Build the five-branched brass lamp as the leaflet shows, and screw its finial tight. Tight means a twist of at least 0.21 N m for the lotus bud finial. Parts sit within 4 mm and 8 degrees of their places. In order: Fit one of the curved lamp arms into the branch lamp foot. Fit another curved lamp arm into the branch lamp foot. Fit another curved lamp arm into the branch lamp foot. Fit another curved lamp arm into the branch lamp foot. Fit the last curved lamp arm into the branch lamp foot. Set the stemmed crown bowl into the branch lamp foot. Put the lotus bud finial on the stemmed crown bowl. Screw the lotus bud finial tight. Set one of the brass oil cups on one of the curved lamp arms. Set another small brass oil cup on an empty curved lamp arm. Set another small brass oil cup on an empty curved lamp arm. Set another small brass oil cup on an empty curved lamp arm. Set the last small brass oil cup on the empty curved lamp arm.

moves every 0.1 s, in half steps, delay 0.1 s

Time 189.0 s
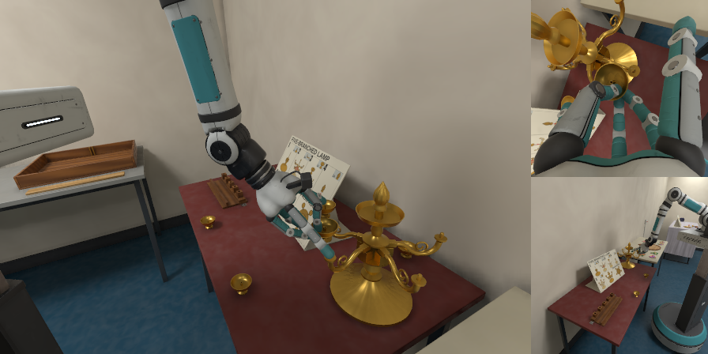C524 R520582361563577493424564512001t500492645i600468640m506507647r494507647l411471645e458435349

R500502470
R501502472501500501500
R501504475m489489491r510490492
R500502479
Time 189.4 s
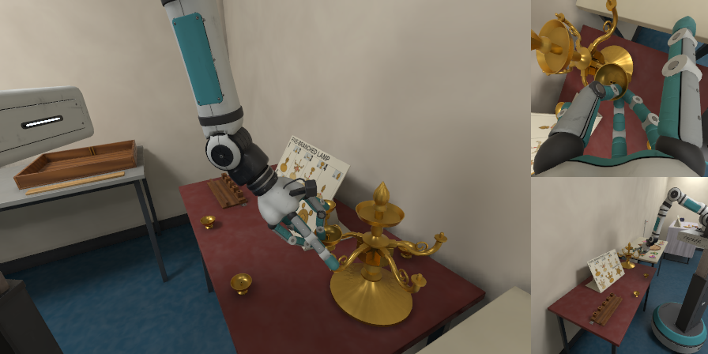C524 R520583355562578493423563512001t500492645i600468640m506507647r494507647l411471645e460435346

R498500486
R497498494500500500500
R499502499
R499504499
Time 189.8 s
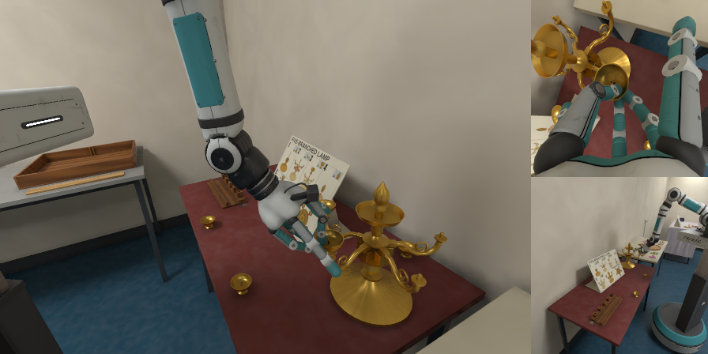C524 R521584353562578493423562512002t500493645i600468640m506507647r494507648l411471645e462435344

R499506499
R500506497
R499508499
R499508499
